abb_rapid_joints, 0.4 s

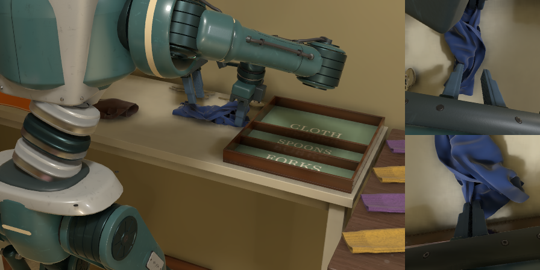R joints 60 48 -80 94 76 -72 -44, 465 -213 19, 1 17 -99, 100 -3 0, 3. L joints 73 4 -89 75 78 -73 -28, 463 -91 67, 0 -23 -97, -99 13 -3, 31. Torso joints 376. Base. Camera -886 -650 719, 82 33 -46, 38 -93 1
T_ROB_R: MoveAbsJ [60.5,47.9,-79.6,93.7,76.3,-72.4,-44.3], vmax, fine, tool0;
T_ROB_R: g_MoveTo 2.7;
T_ROB_L: MoveAbsJ [72.9,4.3,-89.0,74.5,78.1,-72.8,-27.7], vmax, fine, tool0;
T_ROB_L: g_MoveTo 30.7;
Set_torso [376.2];
Set_base [0.0,0.0,0.0];

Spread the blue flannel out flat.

T_ROB_R: g_MoveTo 3.3;
T_ROB_L: MoveAbsJ [71.0,13.7,-90.2,87.8,70.6,-64.5,-30.3], vmax, fine, tool0;
T_ROB_L: g_MoveTo 29.3;
Set_base [0.0,0.1,0.0];
